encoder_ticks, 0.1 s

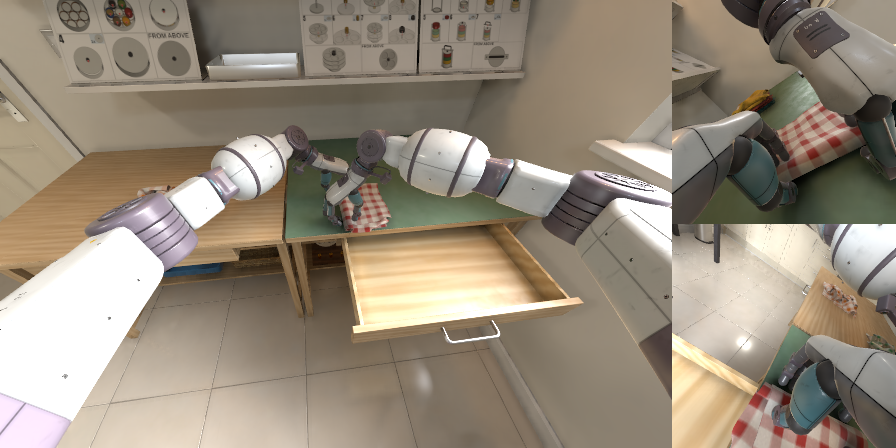R joints 104 41 -79 90 96 -69 -45, 754 -124 805, -2 -17 -99, 3 98 -17, 35, tips 21 31 153, 30 85 154, 6 86 154. L joints 103 11 -74 51 108 -59 -61, 897 -129 806, 2 -18 -98, -7 98 -18, 36, tips 22 -29 153, 30 -85 155, 6 -86 155. Torso joints 372. Base. Head -9 46. Camera 234 -12 1323, 69 -10 -72, -15 -99 0
3229,2518,1144,3066,3139,1267,1541,35,21,31,153,30,85,154,6,86,154,3222,2175,1205,2630,3281,1379,1357,36,22,-29,153,30,-85,155,6,-86,155,372,0,0,2048,1950,2569

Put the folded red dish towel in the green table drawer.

3228,2520,1145,3065,3139,1267,1538,31,21,33,153,30,84,154,6,85,154,3221,2172,1205,2628,3280,1381,1356,20,22,-43,150,30,-76,153,6,-81,153,372,0,0,2048,1949,2569
